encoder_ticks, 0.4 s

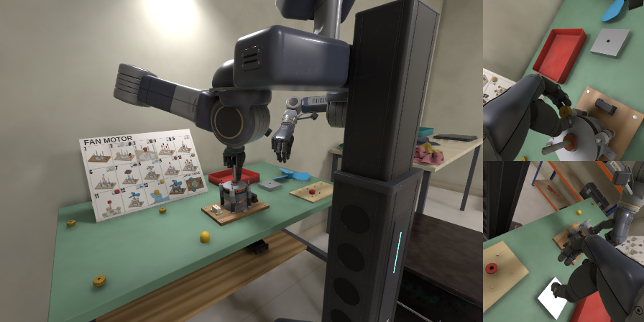R joints 73 96 -91 112 131 -75 -76, 319 -194 152, 0 0 -100, -34 94 0, 40, tips 15 19 124, 24 74 125, 6 74 125, -10 41 66, -21 39 59. L joints 25 105 -102 126 63 -67 80, 353 27 113, -7 11 -99, -87 47 11, 16, tips 17 -29 124, 24 -60 126, 6 -61 125, -10 -40 62, -21 -39 56. Torso joints 527. Base. Camera -312 503 388, 78 -58 -26, -60 -80 -2
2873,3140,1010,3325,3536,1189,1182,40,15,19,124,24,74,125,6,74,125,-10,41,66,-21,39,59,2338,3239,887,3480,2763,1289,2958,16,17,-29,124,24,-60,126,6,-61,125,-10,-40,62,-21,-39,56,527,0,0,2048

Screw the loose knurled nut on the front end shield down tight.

2872,3140,1010,3324,3536,1189,1182,39,15,19,124,24,74,125,6,74,125,-10,41,65,-21,39,60,2467,3229,888,3432,2967,1544,2303,1,16,-48,118,22,-49,122,6,-52,121,-10,-40,58,-21,-39,54,527,0,0,2048
